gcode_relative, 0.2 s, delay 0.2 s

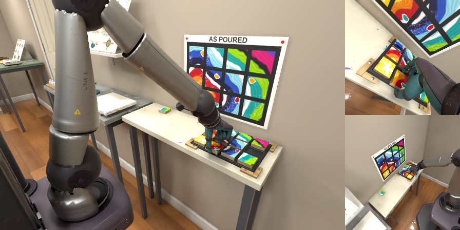R 492 -124 27, 0 -6 -100, 100 3 0, 37, tips 15 11 124, 15 82 125, 7 44 68, -10 42 60, -22 40 54. Base. Camera -20 -402 437, 64 62 -45, 69 -73 -2

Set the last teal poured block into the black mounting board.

G91 G1 X1.7 Y-0.7 Z2.5 A-0.2 B-3.3 C0.1 S37.4
M100 (middle) -1.0 0.1 0.5
M100 (ring) 0.0 0.1 0.9
M100 (little) -0.4 0.4 1.0
